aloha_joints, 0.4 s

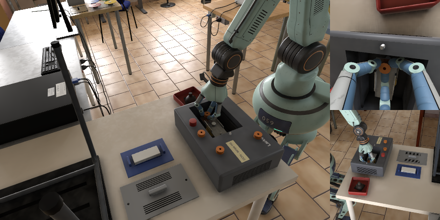R joints 22 2 136 -4 20 -150, 307 -152 74, 14 -16 -98, -67 72 -21, 19, tips 0 -17 146, 15 8 146, -16 9 146. Torso joints 138. Base. Camera 825 254 664, -46 -60 -65, -74 67 -9
[0.376, 0.031, 2.382, -0.063, 0.353, -2.624, 0.13, 0.000, -0.017, 0.146, 0.015, 0.008, 0.146, -0.016, 0.009, 0.146, 0.138, 0.000, 0.000, 0.000]

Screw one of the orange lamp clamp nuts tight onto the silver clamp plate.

[0.301, 0.078, 2.303, -0.281, 0.508, -1.699, 0.02, 0.000, -0.007, 0.142, 0.002, 0.003, 0.139, -0.002, 0.001, 0.139, 0.137, 0.000, 0.000, 0.000]
